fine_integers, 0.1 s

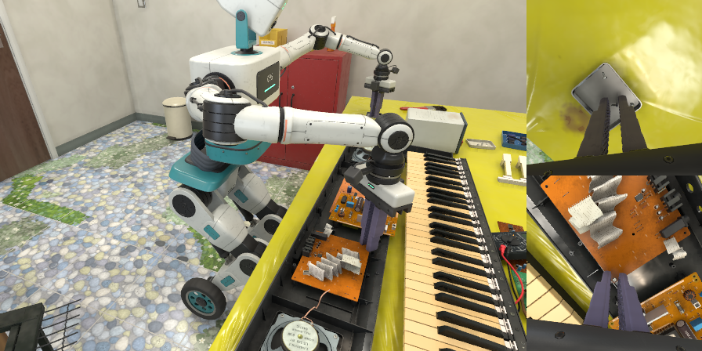R 528 -389 37, 1 0 -100, -69 72 -1, 11. L 469 557 19, 0 0 -100, 85 -53 0, 14. Base. Camera 506 -974 516, -32 81 -50, 93 36 0
52838,-38851,3683,-11665,29131,-70,1104,46925,55731,1897,27452,15220,0,1411,0,0,0

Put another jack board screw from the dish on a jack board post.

52839,-38849,3683,-11665,29130,-70,1104,46845,55807,2724,26369,17028,3,1411,3,0,-1
